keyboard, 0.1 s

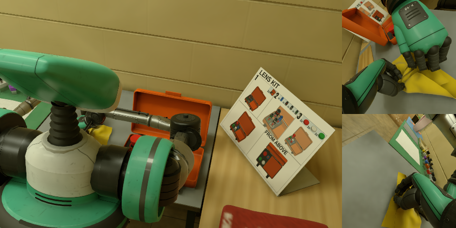R -302 935 1030, 3 99 15, -93 -2 37, 6, tips 15 36 124, 21 58 125, 4 57 125, -13 53 122, -28 55 109. L -282 933 1137, -3 100 0, -96 -3 27, 10, tips 15 -34 124, 21 -59 125, 4 -58 125, -13 -54 122, -28 -56 109. Base. Camera 950, 3 60 80, 100 -5 0

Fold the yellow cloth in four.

R> r5 w1 k2 q2 z5 thumb 0 -1 0 middle 0 1 1 ring 0 3 0 little 0 3 0 L> r1 s1 index 0 0 1 ring 0 -3 0 little 0 -3 0
